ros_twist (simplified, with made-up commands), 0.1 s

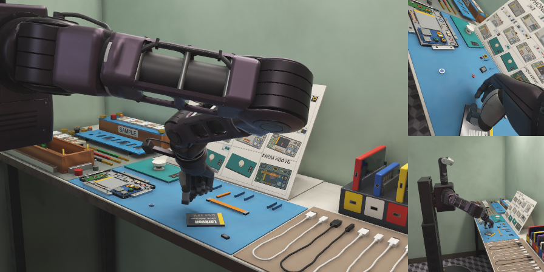R 382 -138 25, -11 -5 -99, 90 43 -12, 5, tips 15 26 90, 15 52 92, 5 36 62, -8 34 55, -17 33 50. Base. Camera -247 -711 387, 74 63 -24, 65 -76 3

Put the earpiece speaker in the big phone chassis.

twist: {linear: {x: -0.034, y: -0.146, z: 0.001}, angular: {x: 0.03, y: -0.08, z: -0.72}}
gripper: {position: 0.005}
thumb: {thumb_x: 0.000, thumb_y: 0.000, thumb_z: 0.000}
index: {index_x: 0.000, index_y: 0.000, index_z: 0.000}
middle: {middle_x: 0.000, middle_y: 0.000, middle_z: 0.000}
ring: {ring_x: 0.000, ring_y: 0.000, ring_z: 0.000}
little: {little_x: 0.000, little_y: 0.000, little_z: 0.000}
cmd_vel: {linear: {x: 0.000, y: 0.000}, angular: {z: 0.00}}
